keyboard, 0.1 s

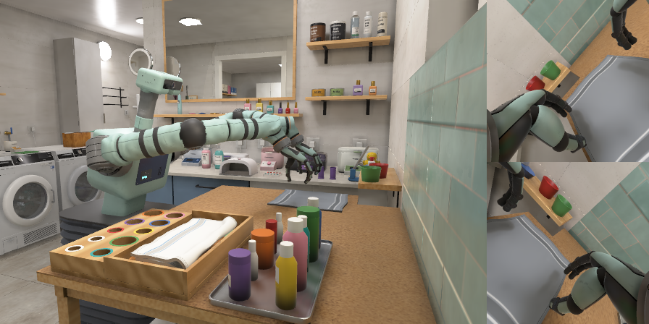R 187 215 1125, 0 100 0, 92 0 -39, 46, tips 13 10 104, 18 69 105, 3 69 105. L 254 214 1287, 0 100 0, -92 0 39, 46, tips 12 -10 105, 18 -68 105, 4 -69 105. Base. Camera 307, 0 14 99, 100 0 0

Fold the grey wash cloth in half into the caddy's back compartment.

R> d1 f1 L> d1 f1 s1
